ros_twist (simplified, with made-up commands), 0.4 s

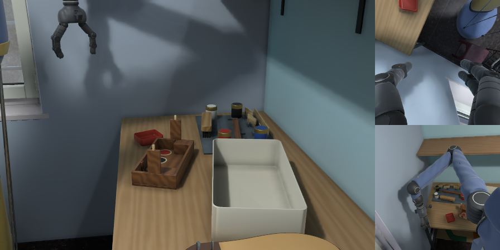R 346 -598 348, 1 0 -100, 5 100 1, 113, tips 0 -72 177, 15 64 178, -15 64 178. Base. Camera -1210 -4 616, 76 -56 -34, -60 -80 -1

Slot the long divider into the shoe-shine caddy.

twist: {linear: {x: -0.138, y: -0.176, z: 0.072}, angular: {x: -0.02, y: 0.01, z: 1.06}}
gripper: {position: 0.082}
thumb: {thumb_x: 0.000, thumb_y: 0.029, thumb_z: 0.000}
index: {index_x: 0.000, index_y: -0.038, index_z: 0.000}
middle: {middle_x: 0.000, middle_y: -0.038, middle_z: 0.000}
cmd_vel: {linear: {x: 0.000, y: 0.000}, angular: {z: 0.000}}
